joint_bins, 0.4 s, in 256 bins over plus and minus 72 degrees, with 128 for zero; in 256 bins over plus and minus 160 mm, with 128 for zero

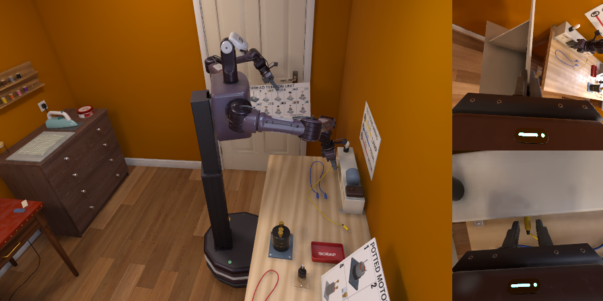R joints 81 17 -108 75 -62 -22 -18, 578 -84 54, 32 -9 -94, -26 -97 0, 30. L joints 82 117 -79 107 -63 38 -87, 366 478 302, 46 -49 -74, -12 -86 50, 3. Torso joints 828. Base. Camera 29 -1349 1095, -2 83 -56, 99 -4 -11

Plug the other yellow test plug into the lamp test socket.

134 138 133 153 114 124 145 89 128 128 128 128 128 128 128 0 128 128 128 128
